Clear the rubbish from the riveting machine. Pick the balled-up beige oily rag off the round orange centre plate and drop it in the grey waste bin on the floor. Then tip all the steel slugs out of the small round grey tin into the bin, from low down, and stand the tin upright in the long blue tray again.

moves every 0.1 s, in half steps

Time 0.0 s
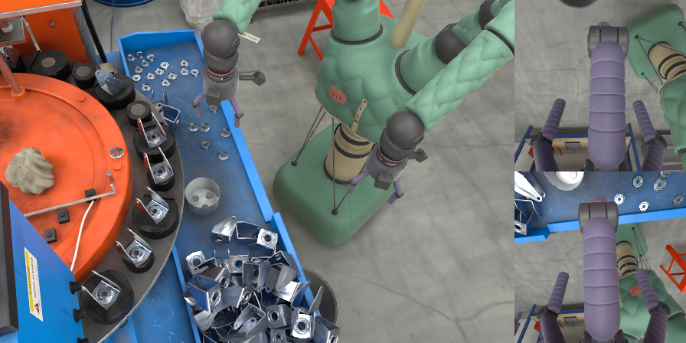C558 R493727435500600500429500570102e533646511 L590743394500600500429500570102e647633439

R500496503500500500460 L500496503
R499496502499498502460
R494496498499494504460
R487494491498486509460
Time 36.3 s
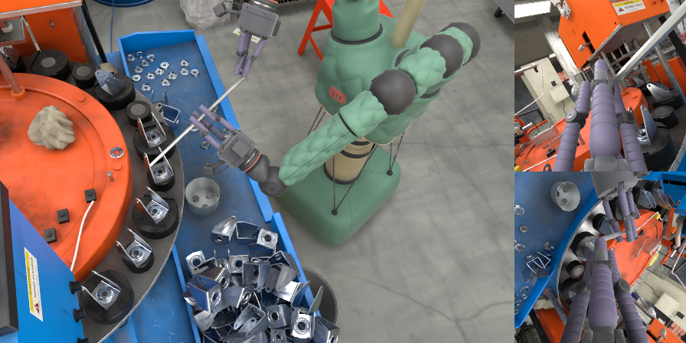C558 R505697443473577443522447418010e554623555 L481710418424449540541509591035e591688425

hold
hold
hold
hold
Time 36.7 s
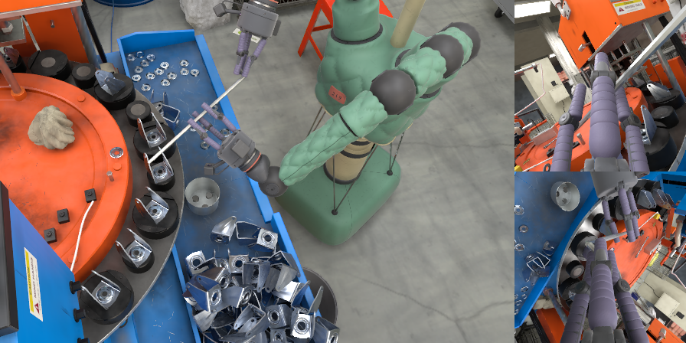C558 R505696443473577442522447418010e554623555 L481710418424449540541509591042e591688425

L508500499
L518504494
L534510485
R504496501 L550512472
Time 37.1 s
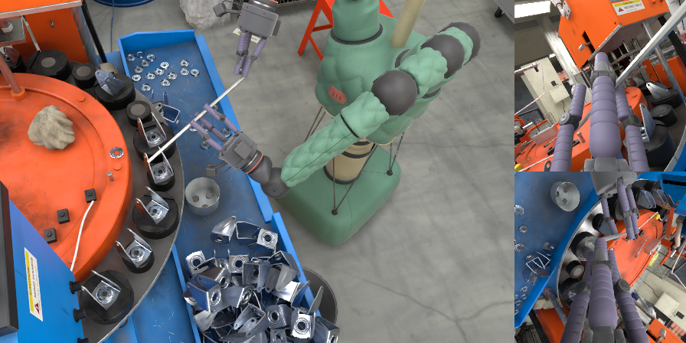C558 R505696443473577442522447418010e554623555 L482711418424449540541509591042e592687424

L569508460
L586502450501500498500
R498496499 L594498449504502493500
R495496493500500503500 L596498453509506487500
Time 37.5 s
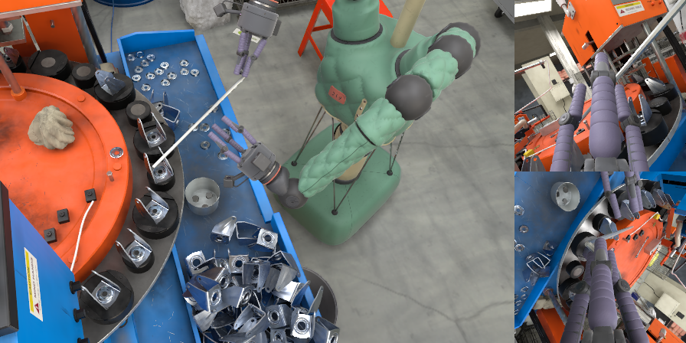C558 R505696443473577442522447418010e554623555 L495713410423450539541507591042e600685419

R486496485502502504500 L594500462517512475500
R477494478503502508500 L592504471523516464500
R465492467504502511500 L591508478528518455500
R456492459505504512500 L591510484529518451500
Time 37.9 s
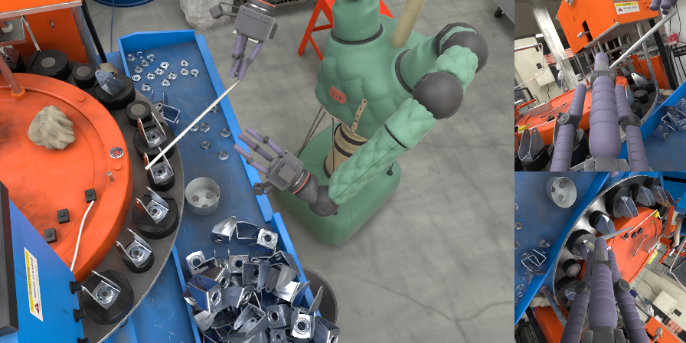C558 R502696440470577444522448417010e552624551 L508713405419457540547493588042e612676415

R444492452505506515500 L593512485532516448500
R437494445507506517500 L594512483532514448500
R431498440507508519500 L597512483533512447500
R427500437506510518500 L599512483532510445500
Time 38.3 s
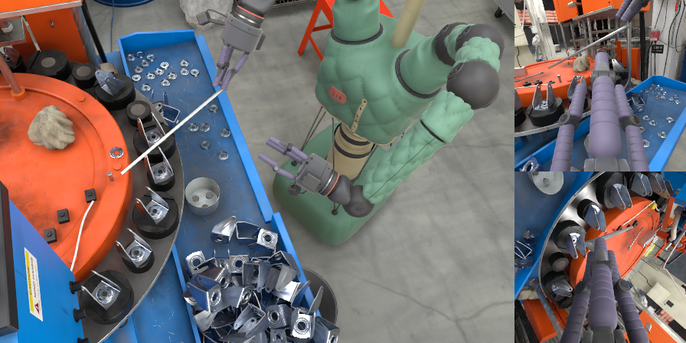C558 R492696430462577448524454414010e548627541 L525716402412476540547461579042e626666414

R425506437504510517500 L599514483532506445500
R423512439500512516500 L602514483532504445500
R424518442498512514500 L604514481532500445500
R424524442497514513500 L604514481532496445500
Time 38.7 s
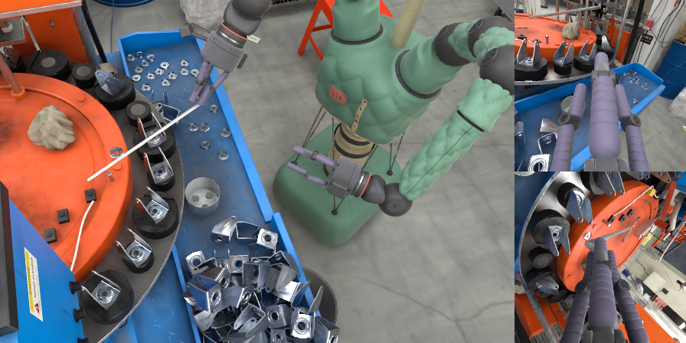C558 R479698420453574452522458412010e543632528 L541719399409496540533435568042e639656417

R422528443495514512500 L605514480530492447500
R422532446494514510500 L606516481529490446500
R422536446492514509500 L606514481529486446500
R424538447491514508500 L606514481529482446500
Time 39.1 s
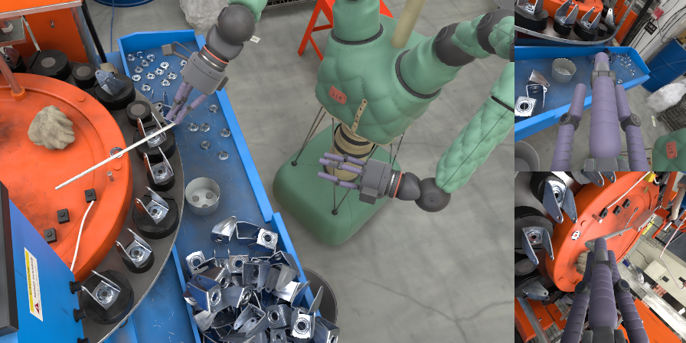C558 R467704410445571455518457411010e537641515 L558722395408517536507418556042e651648422

R425540449491514508500 L608514480527478447500
R424542450491514508500 L609514478526476449500
R426546451489514506500 L609514478525472450500
R427548453489514506500 L608514480525470450500
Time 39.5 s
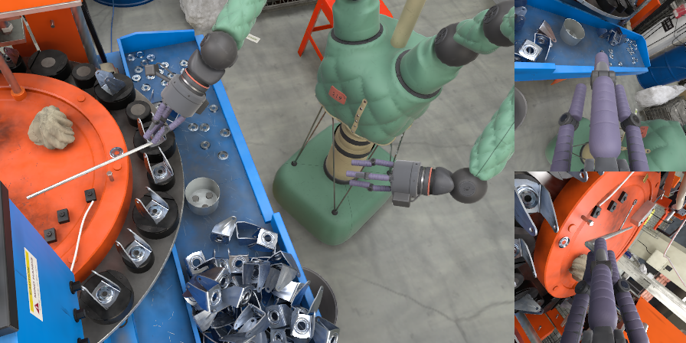C558 R455711401440567456512454412010e533653504 L576725392412538529476412542042e661640429

R432548457488514505500 L606514478523466452500
R435548459488512505500 L608514477522464453500
R441548462486510504500 L608514480521460455500
R446548464486508504500 L609514478520458456500
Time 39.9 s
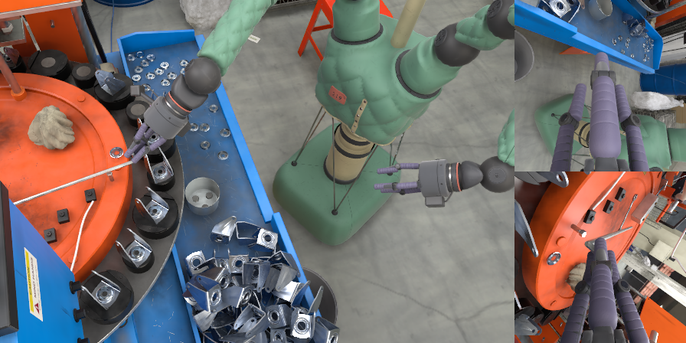C558 R446718395436564457508450414010e529667495 L591727388419555520450417525042e667634438

R452546469485508503500 L605512480517458459500
R458546475485508503500 L598510479514460462500
R465540480486506501500 L577508485511468469500
R470536482489504501500 L556504488508476478500
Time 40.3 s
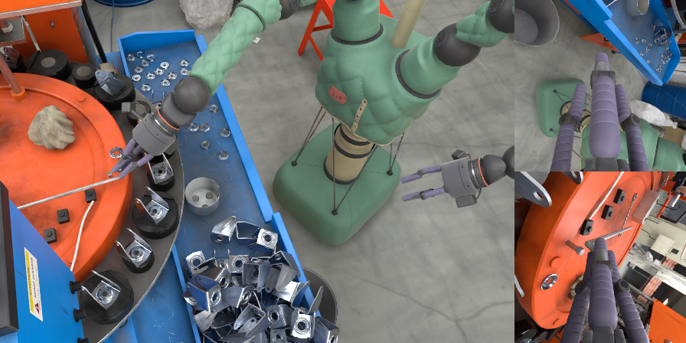C558 R438726389433560455504443418010e527681488 L608730385429570508430429503042e671630445

R476528487490502502500 L534502495
R484522491492502501500
R488514495 L506498502500498497500
R493506499494502500500 L500496503
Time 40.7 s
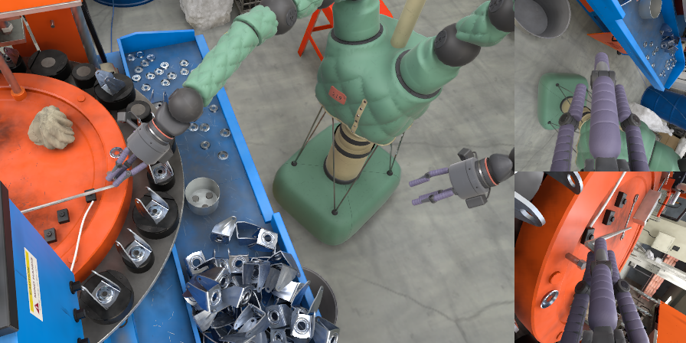C558 R434732386433557453503439421010e526689486 L614731383434575505425434495042e672629447

R497502500
hold
hold
hold
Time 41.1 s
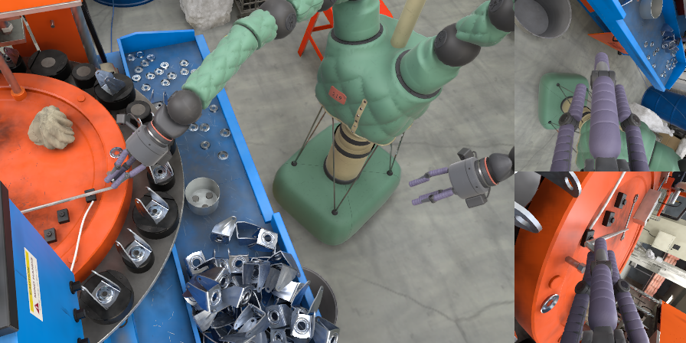C558 R433733385432557453502438422010e526691485 L614731383434575505425434495042e672629447

hold
hold
R502498507
R501498508 L498498506
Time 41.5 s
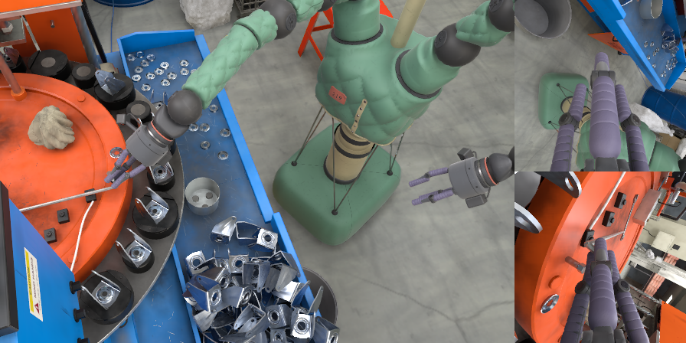C558 R433733385432557453502438422010e526691485 L613731383434575505425434495042e672629447

R501498511
hold
hold
hold
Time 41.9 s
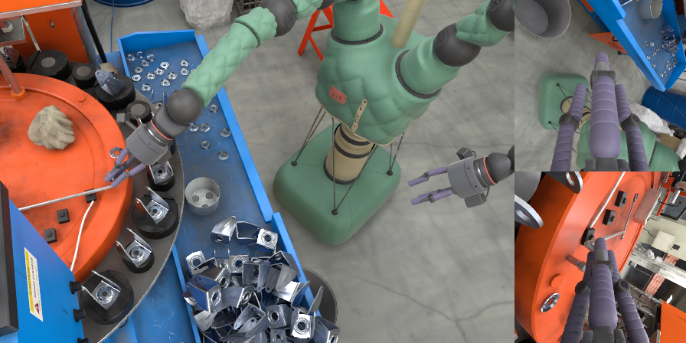C558 R433733386432556453502438422010e526690486 L613731384434575505425434495042e672629447

hold
R502500504
R503504503
R503512503497502500500
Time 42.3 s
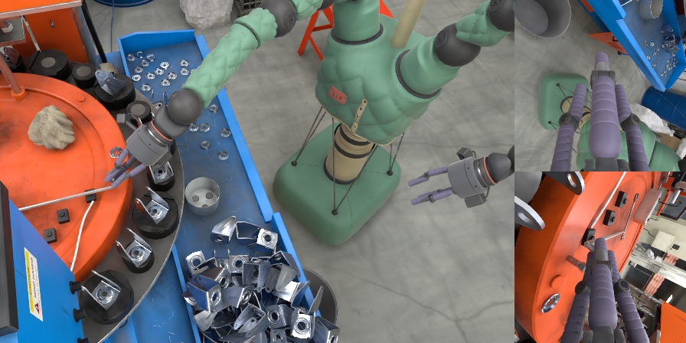C558 R433733386432556453502438422010e526691486 L613731384434575505425434495042e672629447

R504518501496502499500
R503522500494504498500
R502522501
R503522503496502499500
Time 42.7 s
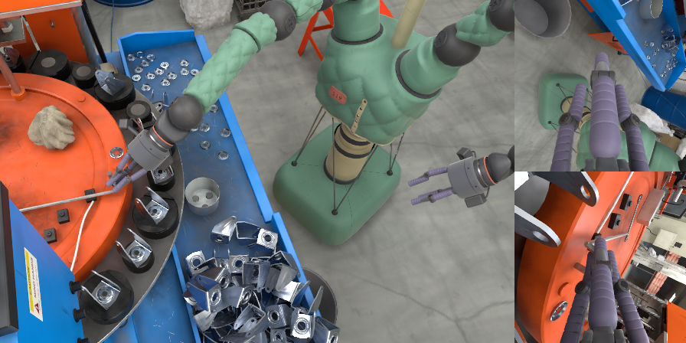C558 R433737385432556453501436423010e526693485 L613731384434575505425434495042e672629447

R502518504
R502512504
R503508505500500500510
hold
